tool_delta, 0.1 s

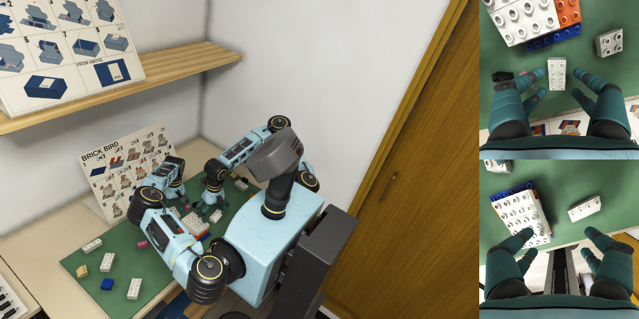R 16 930 877, 1 100 -1, 81 0 58, 73, tips 19 -44 131, 19 45 131, -19 44 131, -19 -44 131. L -142 967 922, 0 100 -1, -84 0 -55, 41, tips 18 28 131, 19 -28 131, -19 -28 131, -19 28 131. Base. Camera 1027, 8 59 80, 99 -14 0

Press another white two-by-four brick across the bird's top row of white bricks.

R520536502500500523499t500500500i500500500m500500500r500500500 L498498500500499499501t500500500i500499500m500500500r500499500 B500500500
